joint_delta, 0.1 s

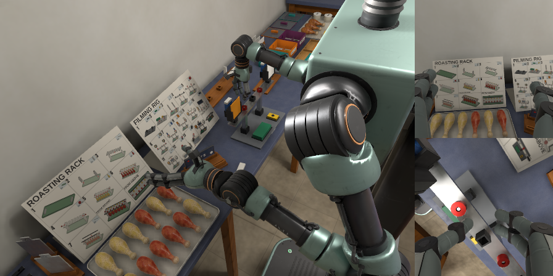R joints 19 18 86 18 -103 34, 514 -342 203, 3 1 -100, 82 -58 2, 29, tips 0 -24 145, 12 23 146, -12 23 146. L joints -36 10 139 0 -23 91, 448 246 383, 98 -8 -18, -10 -99 -11, 126, tips 0 75 145, 12 -74 147, -12 -74 147. Torso joints 930. Base. Camera 19 625 1000, 43 -58 -69, -85 -51 -11

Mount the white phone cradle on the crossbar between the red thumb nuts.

R500501500501500500499t500500500i500500500m500500500 L500500500498500504500 B521456500
